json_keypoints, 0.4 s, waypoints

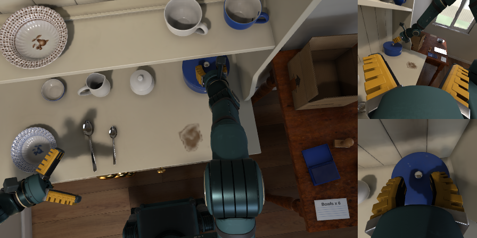R 706 -231 139, 77 1 -64, 2 -100 1, 44. L 422 182 313, 29 -95 -7, -95 -30 6, 87. Camera 388 -79 1028, 18 -3 -98, -14 -99 0
{"right": {"points": [613.7, -232.6, 215.3, 705.5, -199.0, 138.6, 706.8, -263.4, 139.1]}, "left": {"points": [386.3, 296.6, 320.8, 370.6, 166.2, 316.0, 472.5, 198.1, 309.1]}}

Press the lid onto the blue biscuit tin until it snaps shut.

{"right": {"points": [530.1, -233.3, 257.5, 621.7, -200.6, 180.6, 623.0, -263.3, 181.0]}, "left": {"points": [386.2, 296.5, 320.8, 370.6, 166.2, 315.9, 472.5, 198.1, 309.0]}}
